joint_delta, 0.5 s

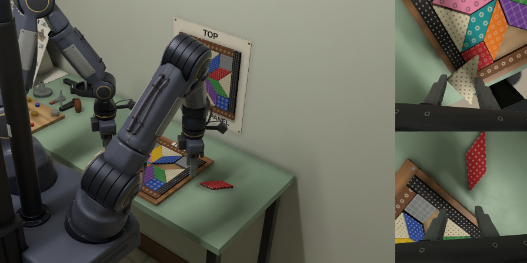R joints -10 36 -4 109 -27 41 70, 435 -163 57, 0 0 -100, -66 -75 0, 47. L joints -33 30 -11 127 -25 33 10, 328 96 66, 0 1 -100, -58 -81 -1, 47. Torso joints 494. Camera -584 -902 991, 69 49 -54, 61 -79 5

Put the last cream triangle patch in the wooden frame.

R611502517438495526381500 L497632655389418541215496
